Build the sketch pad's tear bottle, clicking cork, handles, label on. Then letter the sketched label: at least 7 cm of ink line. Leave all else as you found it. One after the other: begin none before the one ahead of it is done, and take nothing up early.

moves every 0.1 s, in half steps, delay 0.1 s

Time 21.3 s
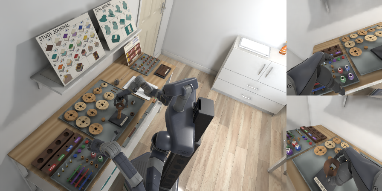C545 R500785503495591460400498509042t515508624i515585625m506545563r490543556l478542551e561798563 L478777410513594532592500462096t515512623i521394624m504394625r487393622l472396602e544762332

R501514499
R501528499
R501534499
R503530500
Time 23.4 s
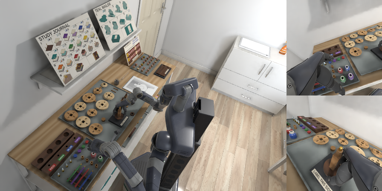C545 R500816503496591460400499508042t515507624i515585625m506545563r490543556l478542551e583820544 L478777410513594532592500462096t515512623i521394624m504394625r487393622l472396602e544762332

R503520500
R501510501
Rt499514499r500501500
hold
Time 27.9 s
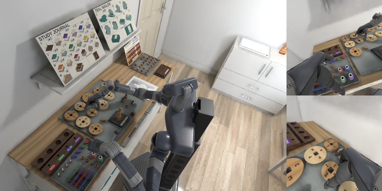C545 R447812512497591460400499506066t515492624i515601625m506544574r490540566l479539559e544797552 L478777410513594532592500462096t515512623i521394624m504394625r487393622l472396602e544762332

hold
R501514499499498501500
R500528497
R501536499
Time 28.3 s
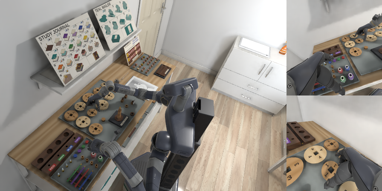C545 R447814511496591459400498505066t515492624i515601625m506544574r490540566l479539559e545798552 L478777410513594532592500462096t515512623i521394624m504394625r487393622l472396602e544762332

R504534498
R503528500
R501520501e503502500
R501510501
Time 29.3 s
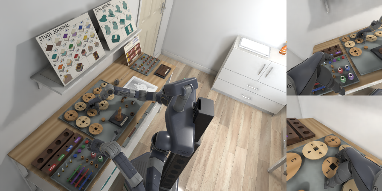C545 R447822511496591459400498505064t515493624i515600625m506544574r490540566l479539559e547801550 L478777410513594532592500462096t515512623i521394624m504394625r487393622l472396602e544762332

Rt500505500i500496500
Rt500506500i500495500
Ri500495500
Rt500505500i500496500
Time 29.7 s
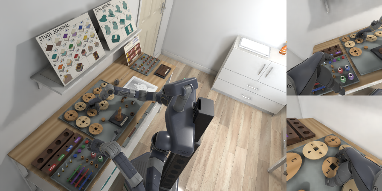C545 R447822511496591459400498505052t515502624i515593625m506544574r490540566l479539559e547801550 L478777410513594532592500462096t515512623i521394624m504394625r487393622l472396602e544762332

Rt500501500i500499500
Rt500506501i500494501m500500499r500500499l500500499
Rt500511501i500489501m500500497r500500497l501500497
Rt500514500i500486500
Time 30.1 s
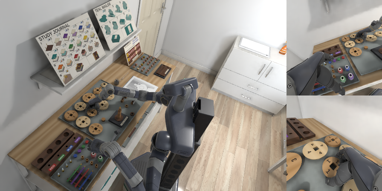C545 R447822511496591459400498505049t515503625i515592626m506544574r490540565l479539559e547801550 L478777410513594532592500462096t515512623i521394624m504394625r487393622l472396602e544762332

Rm500500497r500500497
Rm500500497r500500497l501500498
Rt501513500i501488501m500500497l501500498
Rm500500497r500500497l500500498
Rm500500497r500500497l500500498
hold
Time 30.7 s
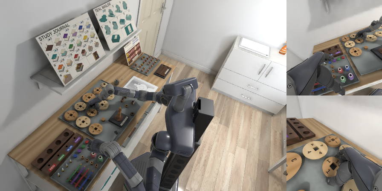C545 R447822511496591459400498505048t515504624i515591626m506544568r491540561l479539555e547801550 L478777410513594532592500462096t515512623i521394624m504394625r487393622l472396602e544762332

R503490500m500500497r500501498l500501498
R506472500
R521452497
R546434493m500501498r499501499l500501499
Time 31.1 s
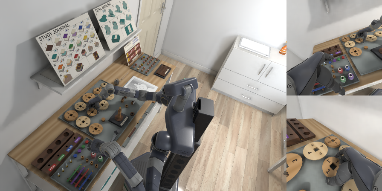C545 R447820511496591459400498505048t515504624i515591626m506544565r491540558l479540552e547800551 L478777410513594532592500462096t515512623i521394624m504394625r487393622l472396602e544762332

R566426492
R576422490e518488524
R579422490r500501499l500501499e514484526
R580422489e511482523
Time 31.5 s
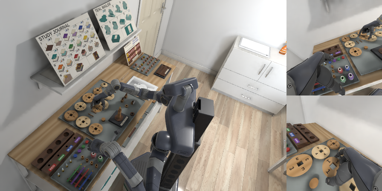C545 R459804509496591459400498505048t515504624i515591626m506545563r490541557l478541552e550799555 L478777410513594532592500462096t515512623i521394624m504394625r487393622l472396602e544761332

R579422487e505478521
R579422487r500502499e501472523
R584432487
R590446487
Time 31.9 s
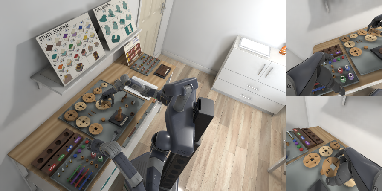C545 R476788507495591459400498506048t515504624i515591626m506545563r490542556l478542551e552795560 L478777410513594532592500462096t515512623i521394624m504394625r487393622l472396602e544762332

R593468486
R590492487499500499500
R570512491e533520502
R538526494
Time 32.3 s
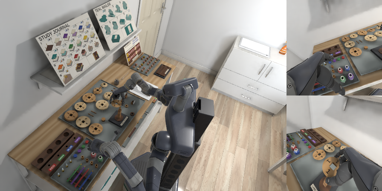C545 R495781504495591459400497506048t515504624i515591626m506545563r490543556l478542551e556795563 L478777410513594532592500462096t515512623i521394624m504394625r487393622l472396602e544762332

R514524496
hold
R503502500
hold
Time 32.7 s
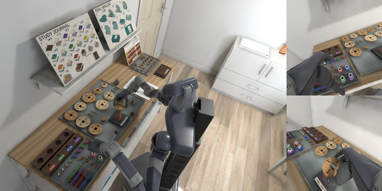C545 R500785503496591459400498506048t515504624i515591626m506545563r490543556l478542551e561799562 L478777410513594532592500462096t515512623i521394624m504394625r487393622l472396602e544762332

hold
R504512501503500500500
R506528503503502500500
R503534503501502501500
R501530501
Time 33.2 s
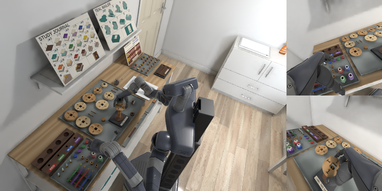C545 R501788503496592460400498506048t515504624i515591626m506545563r490543556l478542551e563801561 L478777410513594532592500462096t515512623i521394624m504394625r487393622l472396602e544762332

R503518500
hold
hold
hold
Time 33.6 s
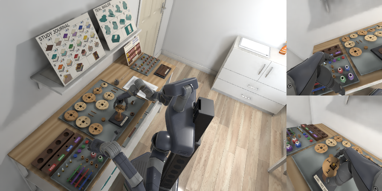C545 R501792503495592460400498506048t515504624i515591626m506545563r490543556l478542551e566805559 L478777410513594532592500462096t515512623i521394624m504394625r487393622l472396602e544762332

R501506501
R500514500
R500522500
R501530501
R503542500
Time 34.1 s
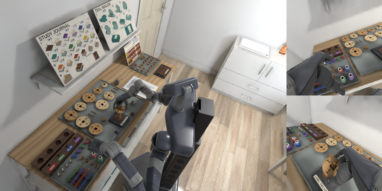C545 R500795503495592460400498506048t515504624i515591626m506545563r490543556l478542551e568808557 L478777410513594532592500462096t515512623i521394624m504394625r487393622l472396602e544762332

R503550500e544536469
R503556500e549536463
R501556501e549538458
R501554501e543536455
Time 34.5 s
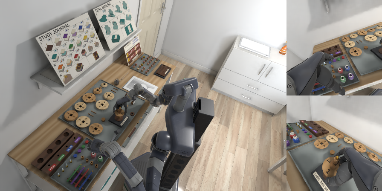C545 R501806503496592460400498506048t515504624i515591626m506545563r490543556l478542551e577815550 L478777410513594532592500462096t515512623i521394624m504394625r487393622l472396602e544761332

R501550501e537530455
R503538500500500500500e529522464
R503524500
hold
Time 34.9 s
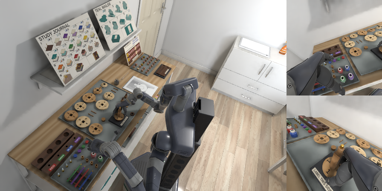C545 R501817503495591460400498506048t515504624i515591626m506545563r490543556l478542551e586822541 L478777410513594532592500462096t515512623i521394624m504394625r487393622l472396602e544761332

R501502501
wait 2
Rt500510500i500491500
Rt500503500i500497500
Rt500499500i500501500
Rt500498500i500502500
Rt500497500i500503500
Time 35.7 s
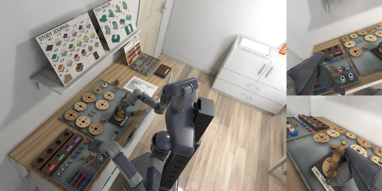C545 R501818503495592460400498506052t515502624i515593625m506545563r490543556l478542551e587823539 L478777410513594532592500462096t515512623i521394624m504394625r487393622l472396602e544761332

Rt500496500i500504500
Rt500494500i500505500m500499505r500498504l500498504
Ri500502500m500500506l500499503
Rm500500506r500498507l501498506
Rm500500506r500499504
Rm500499505r500500504l500500503
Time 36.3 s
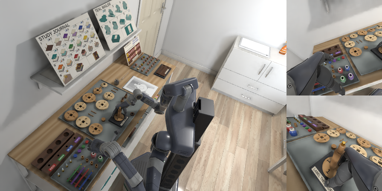C545 R501818503495592460400498506060t515496624i515597625m506545568r490541560l478540554e587823539 L478777410513594532592500462096t515512623i521394624m504394625r487393622l472396602e544761332

Ri500501500m500499504r500500502l500500502
Rr500500502l500500502
Rm500500501r500500502
hold
R503496500t500496500i500504500r500499501l500500501
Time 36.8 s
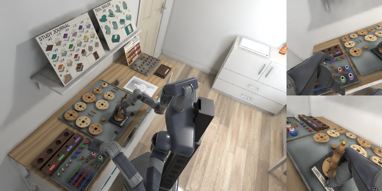C545 R501818503495592460400498506060t515496624i515598625m506543574r490541565l478539559e587823539 L478777410513594532592500462096t515512623i521394624m504394625r487393622l472396602e544761332

R501480501t500492498i500508498
R501460501
R501432501t500496499
R501408501
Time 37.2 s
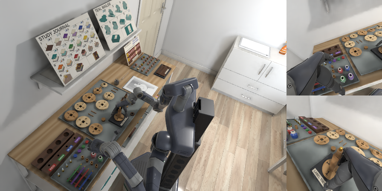C545 R501812503495592460400498506070t515489623i515605624m506544574r490540566l478539560e583820543 L478777410513594532592500462096t515512623i521394624m504394625r487393622l472396602e544761332

R503394500e418424577
R500394500e419414567
R490402502e423418549
R475418507499502499500e432426533
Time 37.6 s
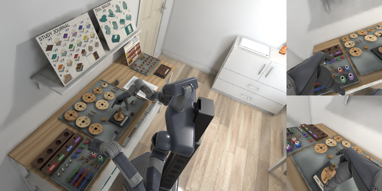C545 R500790503495592460400498506071t515488623i515606623m506544574r490540566l478539560e566805559 L478777410513594532592500462096t515512623i521394624m504394625r487393622l472396602e544761332

R443452516499504499500
R415484523499504501500
R402504528499506501500
R401516529500506500500
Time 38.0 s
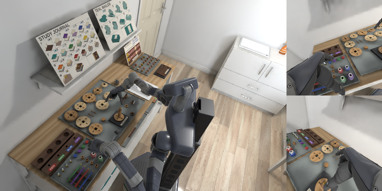C545 R486781507495591460400498509071t515488623i515606623m506544574r490540566l478539560e554793562 L478777410513594532592500462096t515512623i521394624m504394625r487393622l472396602e544762332

R405530528501506501500e478496488
R407542526500506503500e481498488
R408550528500506503500
R408554528501506501500
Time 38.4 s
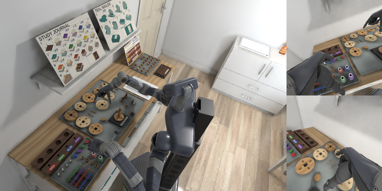C545 R464788513494591459401499513071t515488623i515606623m506544574r490540566l478539560e548791560 L478777410513594532592500462096t515512623i521394624m504394625r487393622l472396602e544762332

R409556526501506501500
R409556526501508501500
R409556526e466488475
R411556528501506501500e462482474
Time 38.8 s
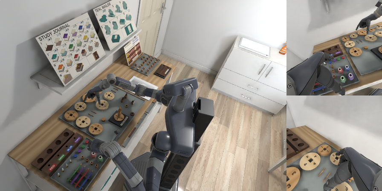C545 R444799518492591460401499517071t515488623i515606623m506544574r490540566l478539560e541791555 L478777410513594532592500462096t515512623i521394624m504394625r487393622l472396602e544762332

R414554527501506501500e459480468
R421550526500506503500e457478464
R440538519500506503500
R461528513
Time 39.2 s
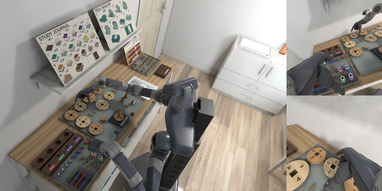C545 R425809523491591459402499521071t515488623i515606623m506544574r490540566l478539560e532785548 L478777410513594532592500462096t515512623i521394624m504394625r487393622l472396602e544761332

R484516509
R497506506
hold
hold
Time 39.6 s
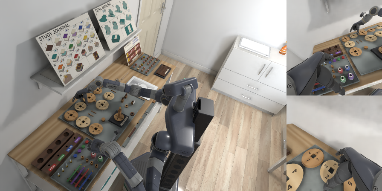C545 R421812525490591460402499522071t515488623i515606623m506544574r490540566l478539560e529784545 L478777410513594532592500462096t515512623i521394624m504394625r487393622l472396602e544761332

R503500500
hold
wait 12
R503512500501500499500
R503526500
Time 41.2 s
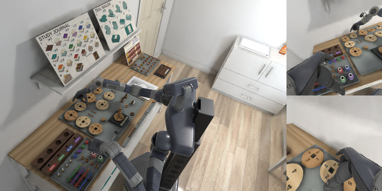C545 R421812524490591460402498522071t515488623i515606623m506544574r490540566l478539560e529784545 L478777410513594532592500462096t515512623i521394624m504394625r487393622l472396602e544761332

R501536499
R500536500500502500500
R501528501
R504520501
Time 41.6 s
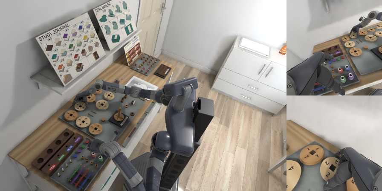C545 R421820524490591460403499523071t515488623i515606623m506544574r490540566l478539560e529786544 L478777410513594532592500462096t515512623i521394624m504394625r487393622l472396602e544761332

hold
hold
hold
hold
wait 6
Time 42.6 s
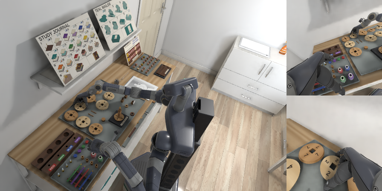C545 R421822524490591461403499523071t515488623i515606623m506544574r490540566l478539560e530787543 L478777410513594532592500462096t515512623i521394624m504394625r487393622l472396602e544761332

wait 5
Rt500503501i500490502
Rt500504501i500489502
Rt500504501i500490501
Rt500505500i500494500
Rt500504501i500498501
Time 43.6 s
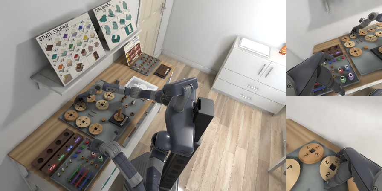C545 R421822524490591461403499523063t515491624i515595625m506544574r490540566l478539560e530787543 L478777410513594532592500462096t515512623i521394624m504394625r487393622l472396602e544761332

Rt500509502i500493501m500500499r500500499l501500499
Rt500513503i501487502m500500497r500500497l501500497
Rt500514503i501485502
Rt500515502i501486501m500500497r500500497
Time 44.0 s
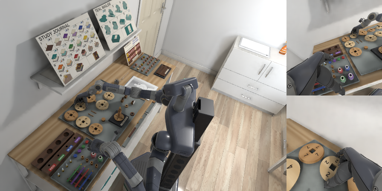C545 R421822524490591461403499523061t515493624i515595625m506544572r490540564l479539558e530787543 L478777410513594532592500462096t515512623i521394624m504394625r487393622l472396602e544761332

Rm500500497r500500497l501500498
Rm500500497l501500498
Rm500500497r500500497l500500498
Rm500500497r500500497l500500498
R503496500
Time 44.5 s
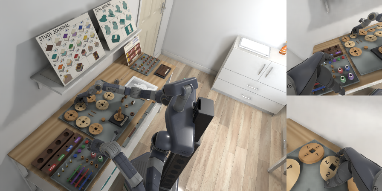C545 R421822524490591461403499523060t515494624i515594625m506544568r491540560l479539555e530787543 L478777410513594532592500462096t515512623i521394624m504394625r487393622l472396602e544761332

R506482500i500486501m500500497r500501498l500501498
R514464499
R538448491
R563442484t501514502m500501498r499501499l500501499e533512538
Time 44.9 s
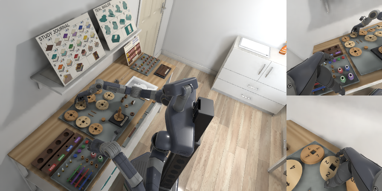C545 R423817524490591461403499523060t515493624i515594625m506544565r491541558l479540553e531787545 L478777410513594532592500462096t515512623i521394624m504394625r487393622l472396602e544761332

R581440481
R589438478
R591438477r500501499l500501499
R589440475
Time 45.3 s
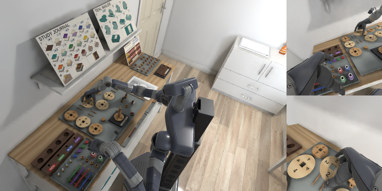C545 R441804519489591461403498523061t515493624i515594625m506545563r490541557l478541552e539791552 L478777410513594532592500462096t515512623i521394624m504394625r487393622l472396602e544762332

R589440475e527498524
R591440477e521490524
R591440477500500497500
R591440477
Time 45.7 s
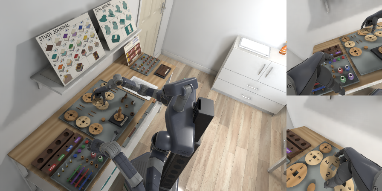C545 R460791514489591461403498523061t515493624i515594625m506545563r490542556l478542551e546792558 L478777410513594532592500462096t515512623i521394624m504394625r487393622l472396602e544761332

R592448475
R595458475e514490515
R601470475e518496516
R602484473e519504509
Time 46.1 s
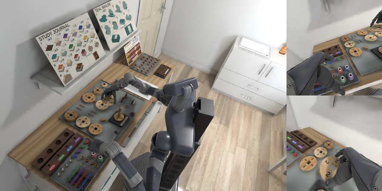C545 R480781508489592461403499524061t515493624i515594625m506545563r490542556l478542551e549791561 L478777410513594532592500462096t515512623i521394624m504394625r487393622l472396602e544761332

R595498475e528500517
R584508478e541484532
R555520487e543484530
R524526494e531500514
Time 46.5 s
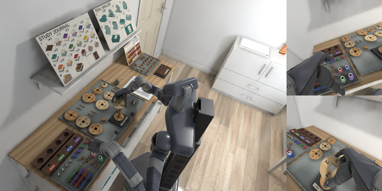C545 R499781503489592461403499524061t515493624i515594625m506545563r490542556l478542551e556790566 L478777410513594532592500462096t515512623i521394624m504394625r487393622l472396602e544762332

R507518498
hold
hold
hold
R503514500500498500500
